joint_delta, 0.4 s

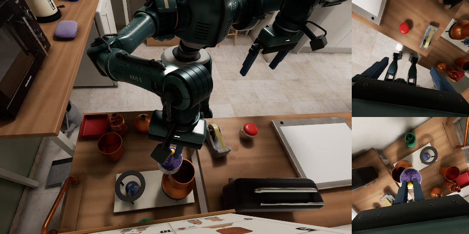R joints 92 46 -68 73 77 -109 54, 558 -357 344, 11 -8 -99, -52 -85 1, 15. L joints 122 11 -94 83 -59 96 -107, 416 -11 420, 0 0 -100, 0 -100 0, 110. Torso joints 405. Base. Camera 688 -442 732, -48 29 -83, 37 92 10

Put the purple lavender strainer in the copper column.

R514422482421488517487493 L502498502495502503498500 T497 B500500500
